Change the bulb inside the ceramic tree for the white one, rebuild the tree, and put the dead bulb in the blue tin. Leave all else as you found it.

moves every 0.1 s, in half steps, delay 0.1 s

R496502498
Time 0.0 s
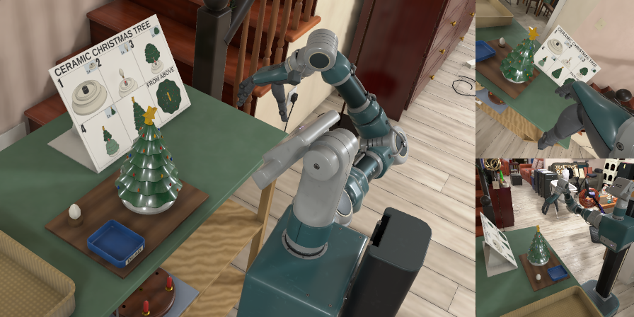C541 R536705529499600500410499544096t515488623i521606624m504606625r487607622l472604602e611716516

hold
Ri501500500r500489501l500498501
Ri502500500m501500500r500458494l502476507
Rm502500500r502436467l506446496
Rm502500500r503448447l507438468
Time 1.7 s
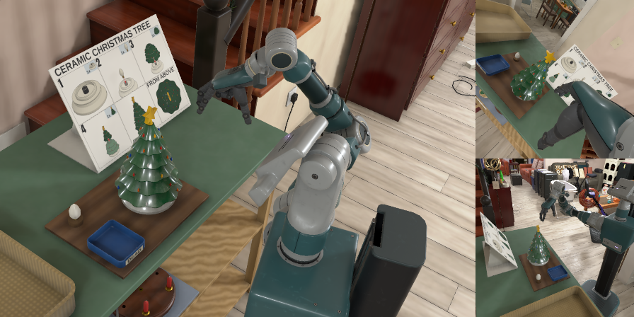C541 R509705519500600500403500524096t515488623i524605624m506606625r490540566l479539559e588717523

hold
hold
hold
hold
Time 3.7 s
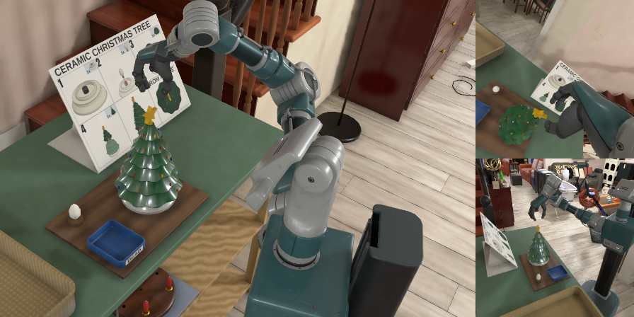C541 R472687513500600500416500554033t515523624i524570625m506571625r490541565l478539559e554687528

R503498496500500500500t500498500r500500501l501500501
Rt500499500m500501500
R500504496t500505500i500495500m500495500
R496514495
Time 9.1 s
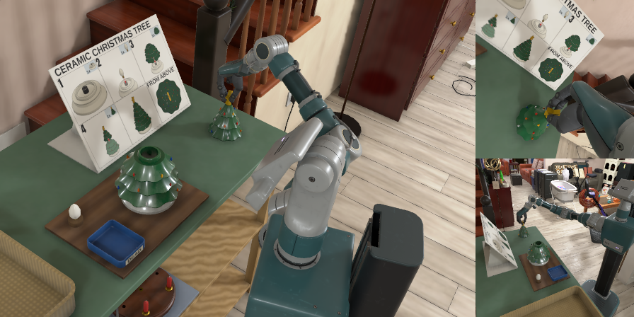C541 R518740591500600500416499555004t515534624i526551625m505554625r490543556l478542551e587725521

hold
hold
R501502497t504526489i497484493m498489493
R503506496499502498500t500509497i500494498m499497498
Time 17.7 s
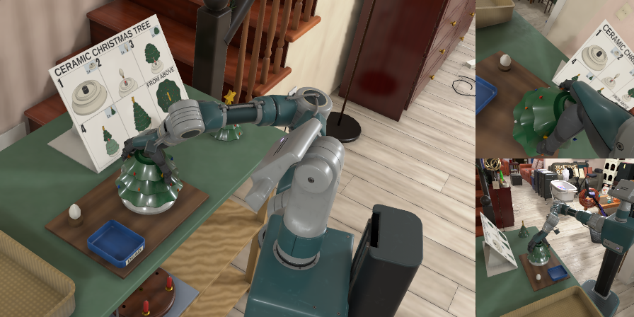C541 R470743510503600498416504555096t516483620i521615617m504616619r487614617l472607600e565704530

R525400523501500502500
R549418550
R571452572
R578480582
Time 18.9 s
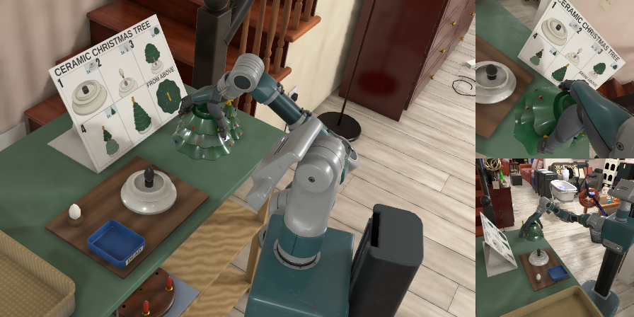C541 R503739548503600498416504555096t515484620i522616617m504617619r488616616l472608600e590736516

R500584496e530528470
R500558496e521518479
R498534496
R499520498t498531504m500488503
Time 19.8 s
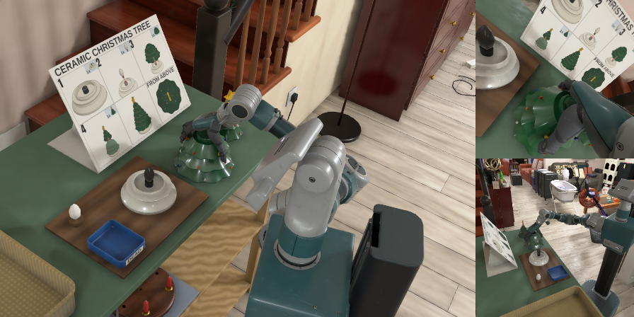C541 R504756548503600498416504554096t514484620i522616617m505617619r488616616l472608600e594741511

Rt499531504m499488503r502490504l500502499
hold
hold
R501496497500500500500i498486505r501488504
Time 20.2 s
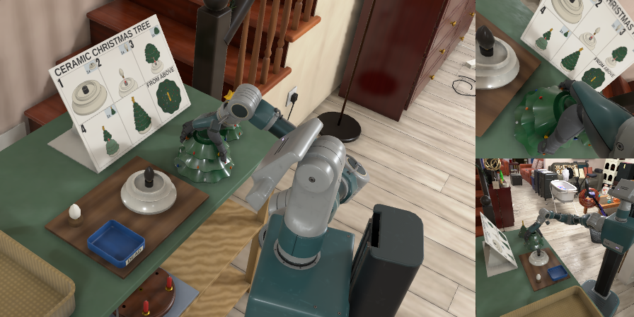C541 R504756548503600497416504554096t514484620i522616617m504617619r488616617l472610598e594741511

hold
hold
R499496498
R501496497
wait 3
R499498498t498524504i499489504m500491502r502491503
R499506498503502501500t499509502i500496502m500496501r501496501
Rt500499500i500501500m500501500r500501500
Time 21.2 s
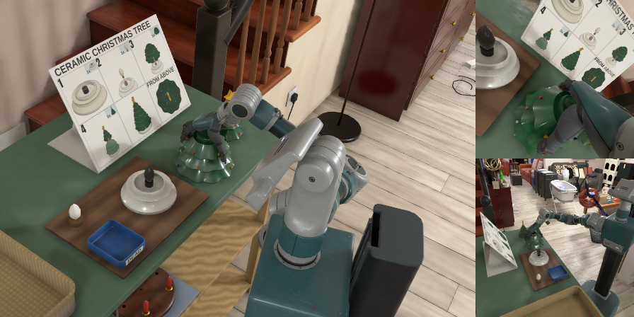C541 R504756548503600498416504555096t515483620i521616617m504617619r487615617l472610598e594741511

Rt500499499i500501499m500501499r500501499l500501499
R501504497t500499499i500501499m500502499r500502499l500502498
R501502497t500499499i500502498m500502498r500502498l500503497
R501490497t501497498i500506496m500505496r500504497l500506495
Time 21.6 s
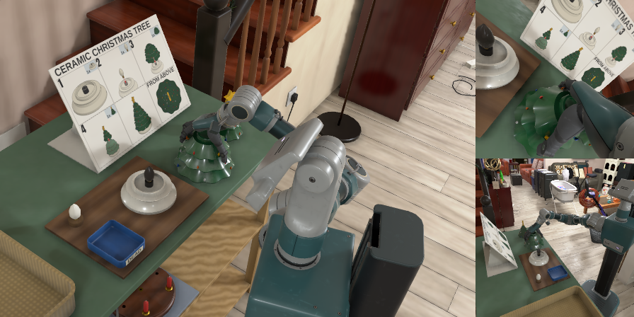C541 R504757548503600498417503555096t515480619i521618616m504619618r487618616l472611597e594741511

R499472498t502488492i500511491m500510492r500510492l499511490
R498442496500502500500t498485489m500510492r501508493l497512487
R494422492500508500500t498488490i500506495r501508493
R481420480501530502500t499495495r500505495l499504495
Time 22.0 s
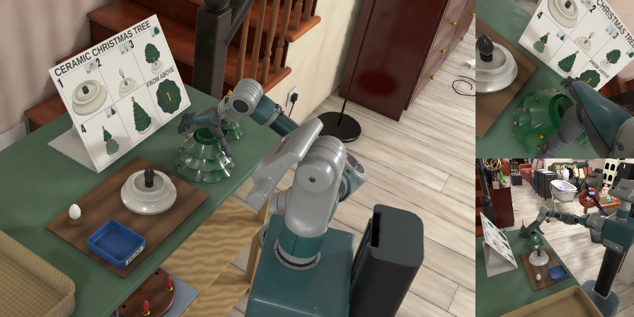C541 R503747548503600498418503557096t514466609i521629607m503630609r488627607l470623586e592738514

R468434467502554499500t501498498r500504497
R455456453502576499500t501499499
R447474446502588499500e435400554
R443484443503596501500e417376554
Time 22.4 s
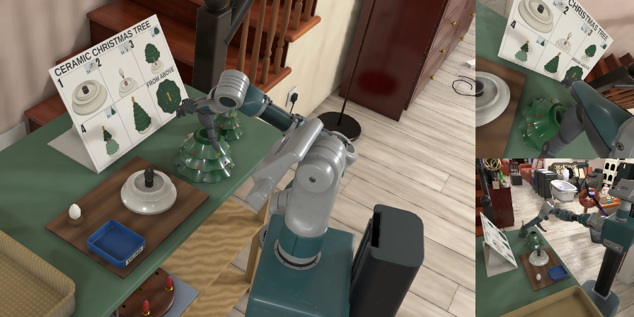C541 R496738540502600498453503588096t515464607i521630607m504631608r487631604l469625583e582724523

R442488441503598501500
R442486441503598501500
R442486441500596500500
R443486439500596500500e363354484
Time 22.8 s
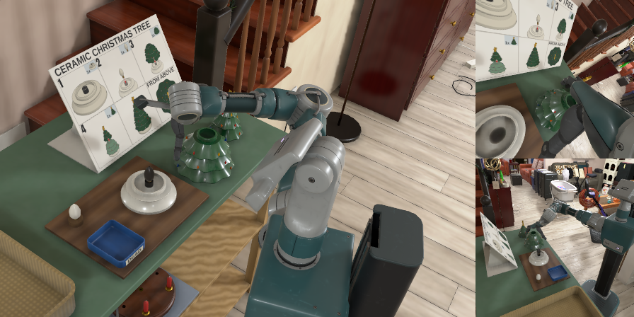C541 R486736530501600499510501599096t515464607i521630607m504631608r488631604l469625583e565703530

R444488440500596500500e367358460
R449484445503592501500e381368443
R453486449500584500500e396392433
R461488457501570502500e417416436
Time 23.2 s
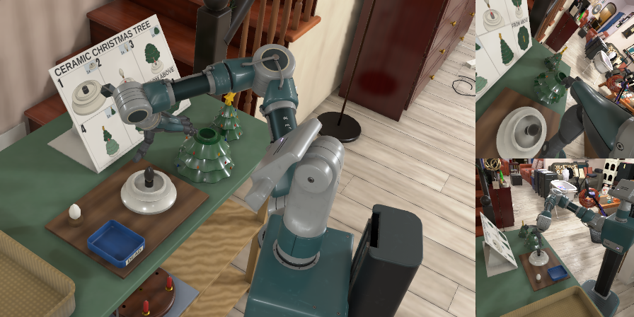C541 R475734519500600500568500573096t515464606i521630607m504631608r488631604l469625583e538674523

R470494466501556502500e438444446
R482506477500534500500e463474469
R492516488498516501500
R498514496
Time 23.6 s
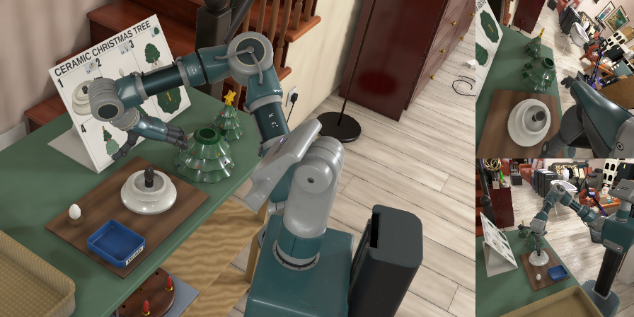C541 R470735513500600501589499545096t515464606i521630607m504631608r488631604l469625583e523661512

R501506497
hold
hold
hold
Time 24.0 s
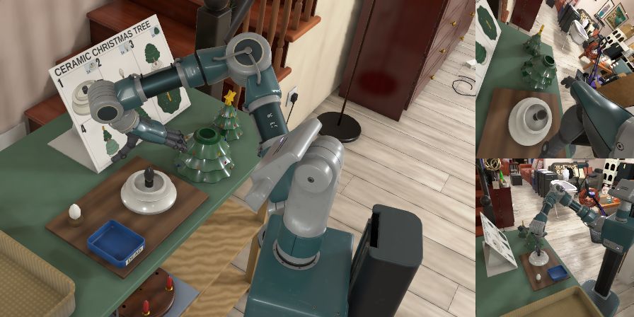C541 R470735513500600500589500545096t515464606i521630607m504631608r488631604l469625583e523662512

Rt500501500i500499501
Rt500505505i501494506m501496503r500491505l500498502
Rt501512511i502488511m502489510r499454510l502478518
Rt500518514i502482514m502483514r501419488l505442519
Rt500518511i502484511m502481513r502424465l509420490
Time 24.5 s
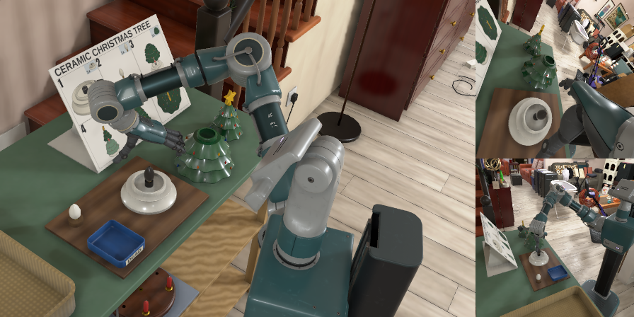C541 R469735513500600500589500545096t515474617i523619617m505621617r487584613l471601602e523662512

Rt502513506i501487506m501485508r503456456l507438460
Rt500507503i500493503l505472461
Rr501498490l501496478
Ri500499501
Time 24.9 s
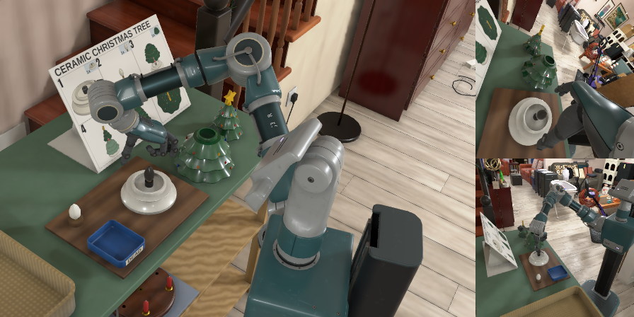C541 R469735513500600500589500545096t516487623i524607624m506607625r490540571l479539565e523662512

Rr500500498l500500496
Rr500500498
R502500499t500503501i500497501m500497500r500500497
R503512501t500508501i500493501m500491500
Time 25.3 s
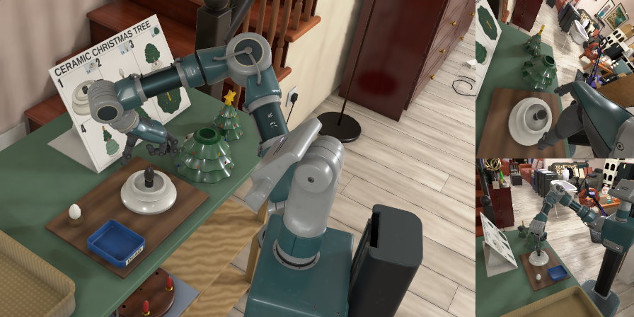C541 R469735513500600500589500545096t515488623i524604625m506606625r490540568l479539560e523662512

R504528505t500512501i500488500m500488500r500500498
R506550504t500511500m500488500
R506564504t500512500i500495498m500488500
R505558502t500513500i500494499m500488500
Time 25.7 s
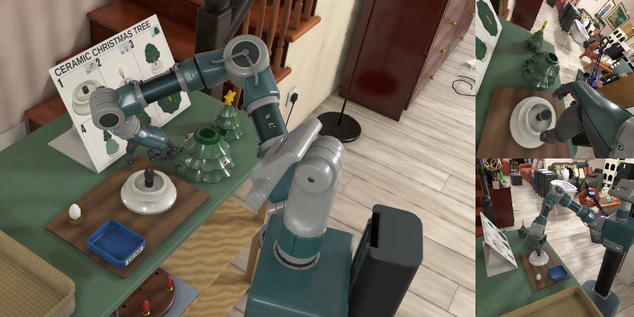C541 R470744514500600500589500545075t515502624i524592625m506591625r490540566l479539559e521665513

R503542501t500514500i500489500m500488500
R501520497t500512500i500487500m500488500
R501506497500502500500t500511500i500487500m500488500
Rt500509500i500488500m500488500
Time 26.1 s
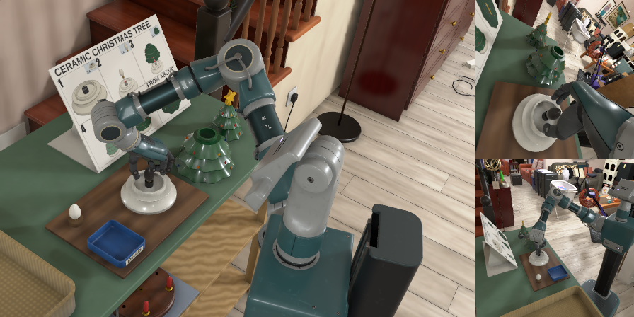C541 R470750514500600500589500545048t515516624i523580625m506578625r490540566l479539559e520667514

R501498497500500500500t500509500i500488500m500488500
Rt500509500i500489500m500489500
Rt500509500i500490500m500495500
Rt500503500i500495500m500496500
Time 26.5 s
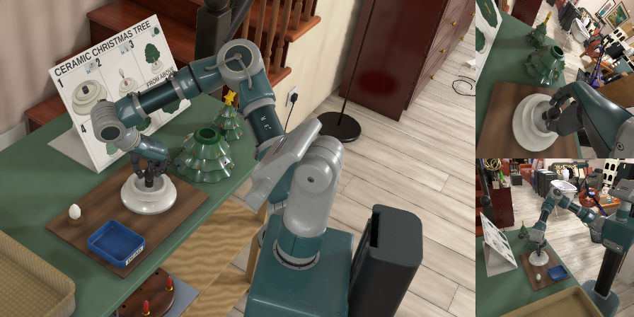C541 R470750514500600500589500545024t515526624i524566625m506564626r490540566l479539559e520667514

Rt500501499i500501500m500498499
Rt500506498i500500499m500495498r500500499l500500499
R502500499500496500500t501512497i499497499m500493497r500500497l501500497
R502500499500476500500t501514496i499495498m500492497
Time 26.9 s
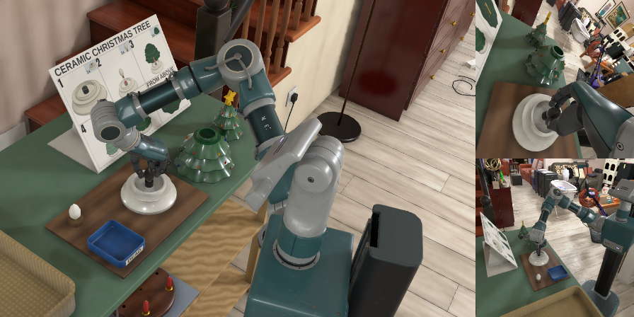C541 R470750514500600500589500546021t515527624i523562625m506564625r490540565l479539558e520667514

R502498499501448502500i499495499m500491497r500500497l501501497
R502498499501416502500t500514496r500500497l501500497e540496514
R500498500501392502500l500500498
R499498498500378500500t497509498i500498500m500494498r500500497l500500498
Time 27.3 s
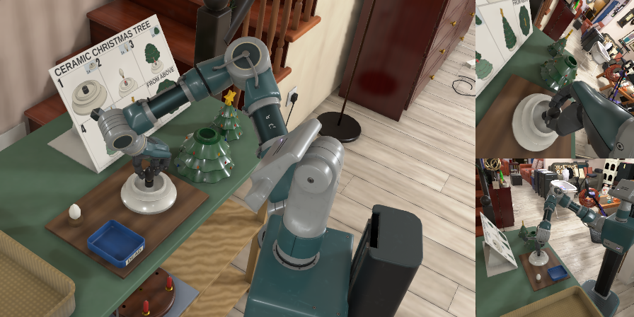C541 R470750514500600500554501584019t518528624i523561624m506562625r490540561l479539555e527666516

R499498498500376500500t497511498r500500497l500500498
R501498497501376502500t497513496i500498499m499493497l500501498
R502498499501380502500t498515496i500497499r500501497l500501498
R501500497503396501500
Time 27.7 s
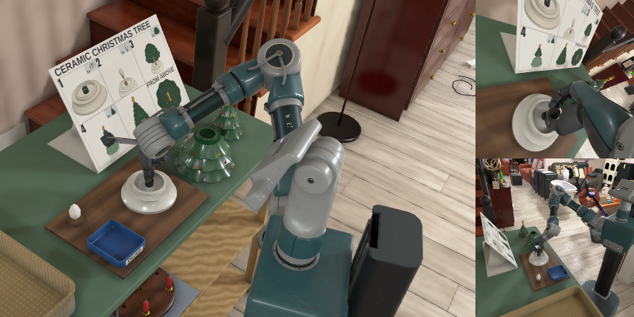C541 R470750514500600499472501596019t516527624i523560624m506562625r490540558l479540552e548673523

R501500497503416501500l500501499
R501498497500428500500r499501499l500501499
R500500500500438500500e579666524
R496500497500450500500
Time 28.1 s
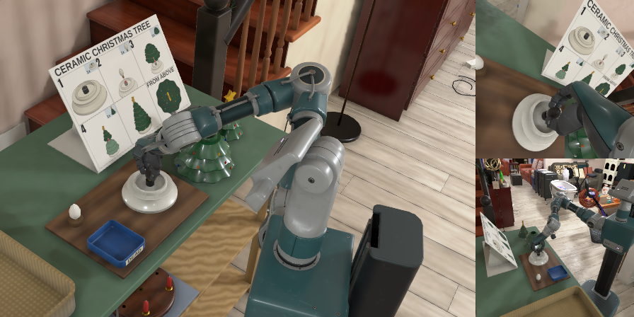C541 R470750514501600500431501572019t516528624i524560625m506563625r490541557l478541551e562686528

R497500495498458501500t498511497i499498499r500502499l500501500e515710495
R498500496500462500500t498513496
R499502498500464500500i499497499m500491497
R500500500502464499500i500498499
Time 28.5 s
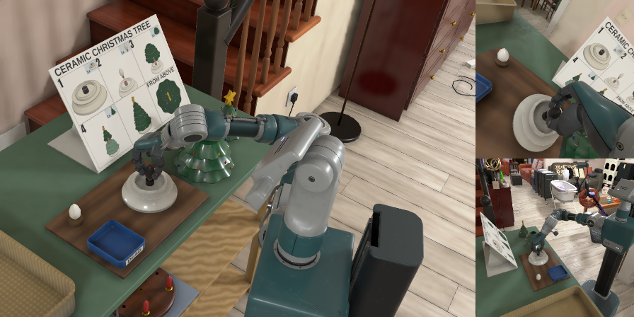C541 R470750514500600500411500546019t515528624i523560624m506563625r490543556l478542551e568724527

R500500500500462500500
R500502500500442500500
R499502498499414498500
R499502498499394498500e495512498
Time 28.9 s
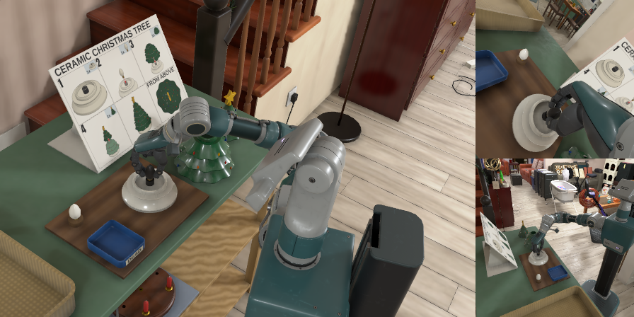C541 R470750514500600501401500516019t515527624i523560624m506562625r490543556l478542551e570729526

R496502497498384501500
R496502497498388501500
R496500497498404501500m500494497
R498500496498420501500
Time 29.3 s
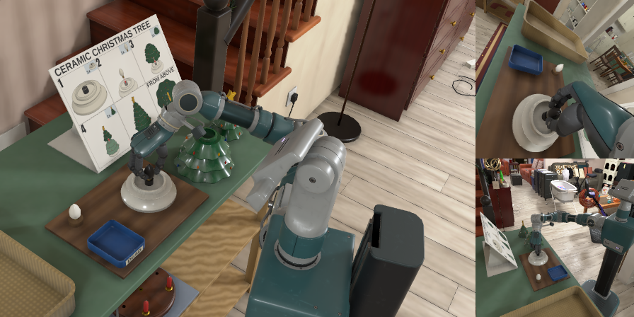C541 R470750514500600501422501438019t515527624i523559624m506562625r490543556l478542551e565724528

R496502497498422501500
R497502495499406498500
R497500495499392498500e382540487
R497500495499402498500e404506491
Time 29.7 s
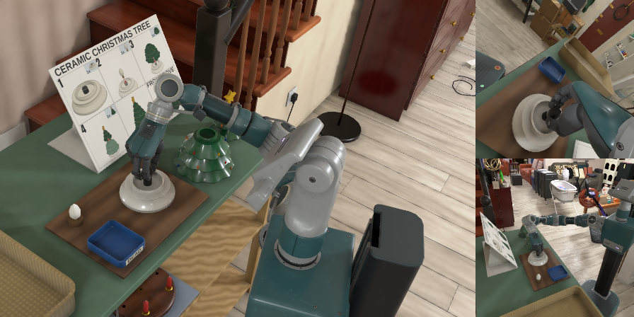C541 R470750514499600501473500404019t515527624i523560624m506562625r490543556l478542551e546732527

R500500496499424498500e438484497
R503500496501440497500e459468502
R502500495501444497500e470454506
R502498495502444499500e476434510
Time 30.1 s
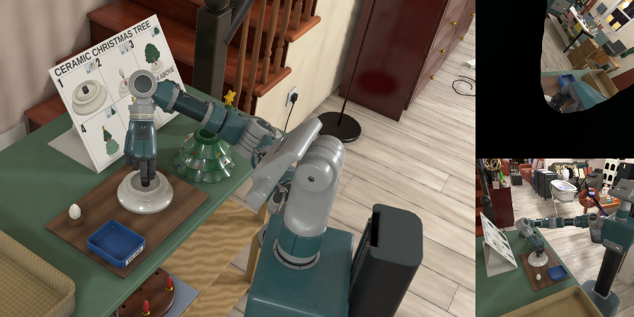C541 R470750514500600500515500401019t515527624i523560624m506562625r490543556l478542551e537728527

R504498498500444500500e480424510
R504498498499446498500e478418506
R504498498499454498500e483434502
R504498498502464499500e487448500
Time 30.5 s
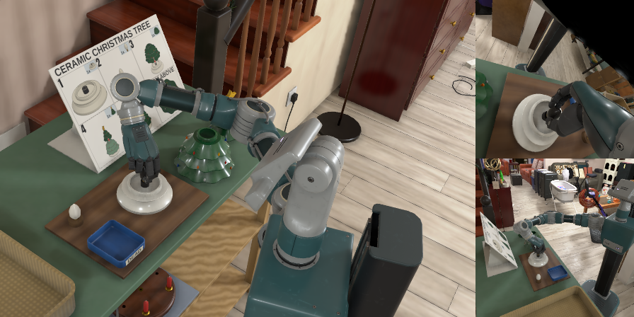C541 R470750514500600500551500414019t515527624i523560624m506563625r490543556l478542551e532714528

R505498497500480500500
hold
hold
R504498498502500499500
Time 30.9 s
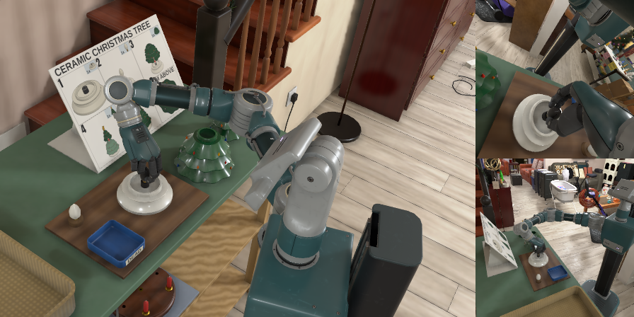C541 R470750514500600500562500421019t514527624i523560624m506563625r490543556l478542551e530708528

hold
hold
Rt500509498i500499500m500495499
R504498498500502500500t500501500i500499500m500499500
Rt500499500i500501500m500501500
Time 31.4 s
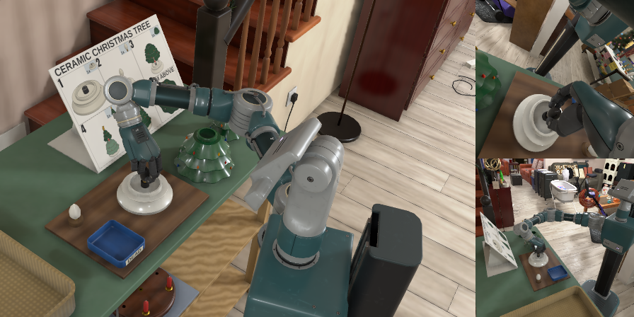C541 R470750514500600501562501421019t514527624i523560624m506563625r490543556l478542551e530708528

R504498498500508500500t500499500i500502500m500502500
R502500499500528500500t500499500i500503500m500502500
R502500499500554500500t500498500i500504500m500503500
R502500499500582500500t501495500i500508501m500507500r500498502l500499502e562496514
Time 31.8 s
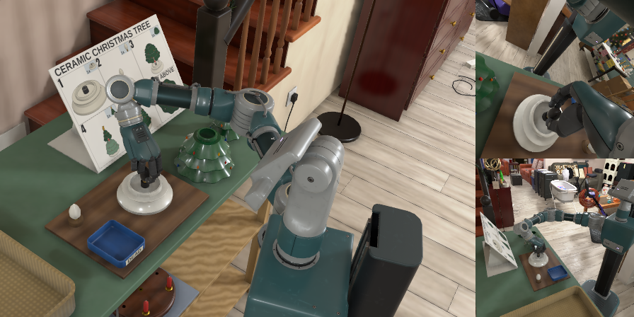C541 R470750514500600500551500414024t514525624i523562624m506565626r490543556l478542551e534708529

R501498497501602502500t501496500i500508501r500499504
R501498497501614502500t501498500i500507501m500505500r500498507l501498505
R501498497501618502500l501497504
R502498499501618502500i500502500r500500504l501498505
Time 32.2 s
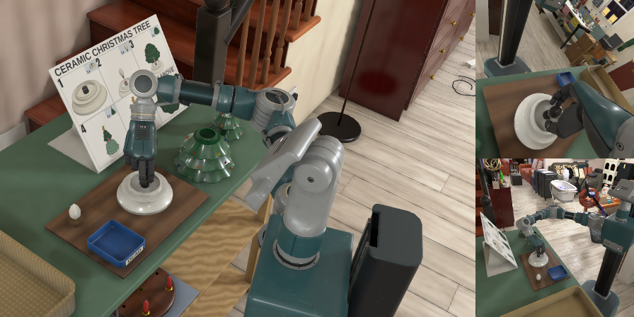C541 R470750514501600501483501401035t515521624i523571625m506572626r490541561l478540555e552707531

R502498499501616502500r500500502l500499504
R502498499499612503500i500501500r500500502
R499498498500608504500
R499498498502604504500r500500502
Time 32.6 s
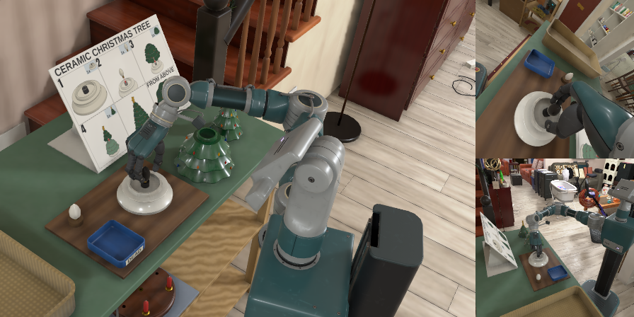C541 R470750514501600500424501435036t515521624i523572625m506573626r490541564l478539559e566706530

R501496497501598502500r500499501
R501498497501594502500
R501498497501594502500
R499498498501594502500
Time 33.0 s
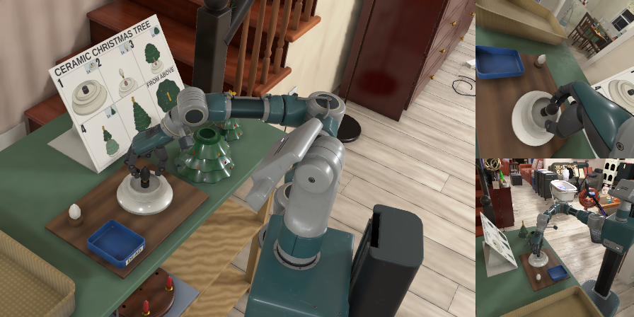C541 R470750514501600500400501498036t515521624i523572625m506573626r490540566l478539559e574705528

R499498498501602502500
R499498498501610502500
R499498498500616500500
R501498497500616500500
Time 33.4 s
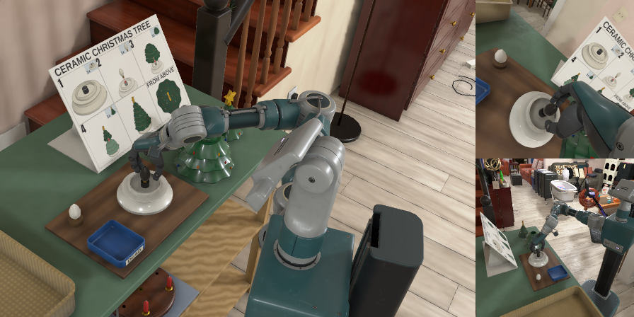C541 R470750515500600500422500563036t515521624i523572625m506573626r490540566l478539559e566707530

R501500497502598499500e398500505
R500500496501574497500
R501498497501556497500
R503502496501552497500e450496498
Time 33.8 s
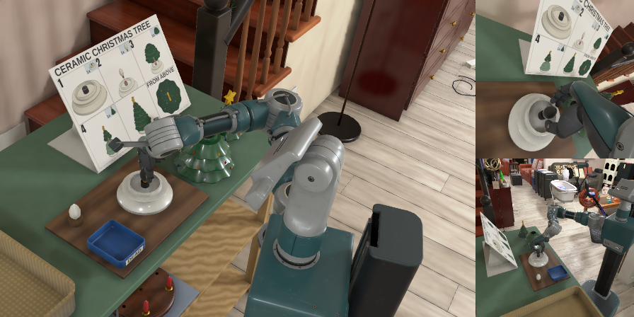C541 R470749515499600500484500599036t515521624i523572625m506573626r490540566l478539559e544708530

R503500496501552497500
R501498497499554498500
R501496497500556500500e461426488
R502496499502558499500e464424486
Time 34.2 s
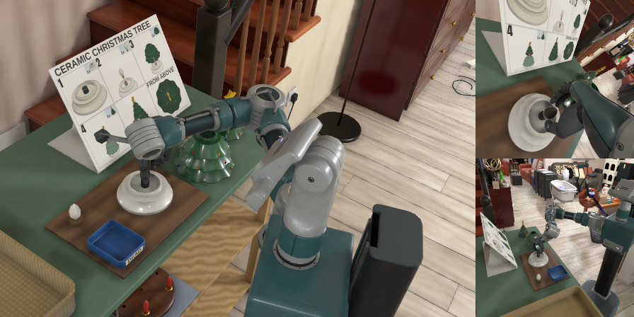C541 R470750514500600499520501598036t515521624i523572625m506573626r490540566l478539559e535699529

R504496498502566499500e460436482
R504500498500588500500e453444476
R502498499501592502500e455452475
R499498498500568500500
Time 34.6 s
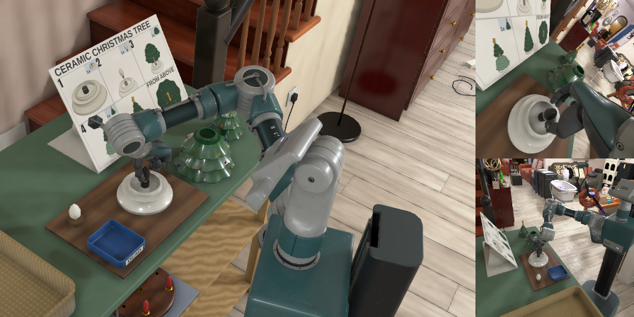C541 R470750514500600500560500580037t514520624i523572625m506573626r490540566l478539559e528690526

R501498497500540500500
R503500496500524500500t502501500e491494495
R501502493499520498500t502502500e486454480
R501500497500520500500e482418464
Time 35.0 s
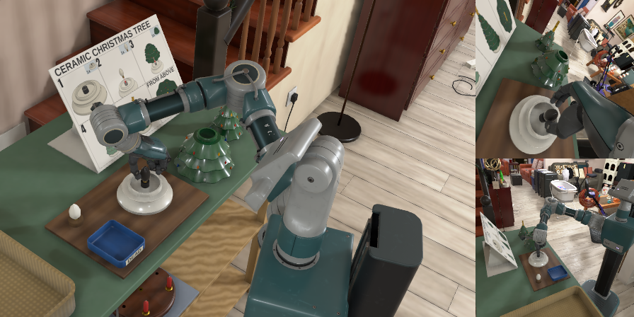C541 R470750514500600500584500554038t514520624i523572625m506573626r490540566l478539559e524686523

R503496501501514502500e490432469
hold
hold
Rm501499500
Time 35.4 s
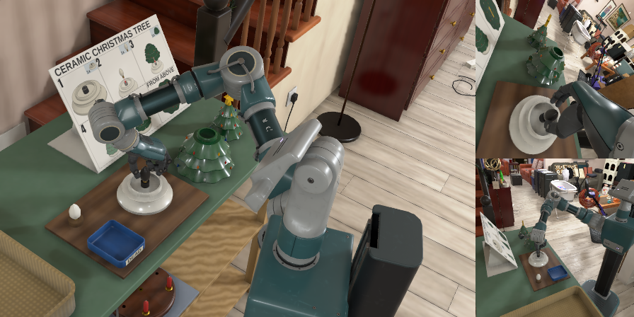C541 R470750514500600500589500545038t516520624i523572625m506573626r490540566l478539559e521674518

R497498499500502500500t500501500i500495500m501493500
R495498498i500489500m500488500
R495498498m500494500
R496498497500498500500i500496500m500494499
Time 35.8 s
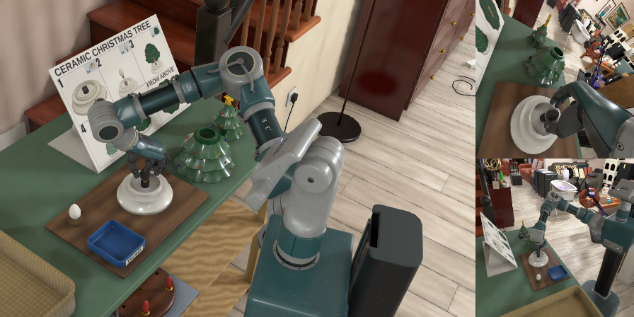C541 R469750515500600500590500545029t516521624i524565625m506564626r490540566l478539559e520674518

Rt500502500m500498499
R499500498500496500500t500507499i500499500m500496499r500500499l501500499
R502500499500476500500t499505500i500498500m500499500r500500501l501500500
R502498499500450500500t499506500m499500500
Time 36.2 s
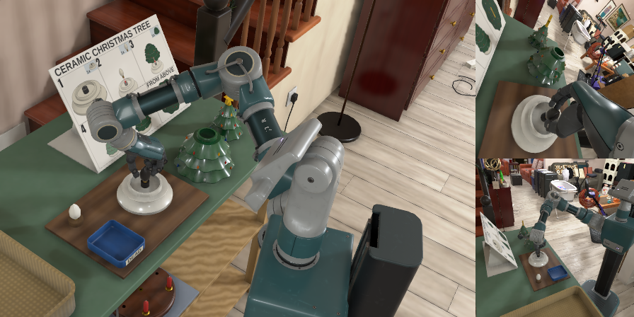C541 R469750515500600500588500547023t516524624i524563625m506562625r490540565l479539559e521674518

R501498497500416500500t500504499m500498499r500500501e538510519
R501500497502392499500t500509498i500497499m500495498r500500498l500501498e562532536
R504500498502378499500t501515496i499495498m500493497r500500497e583554546
R504500498500376500500r500500497l501500497e603582552
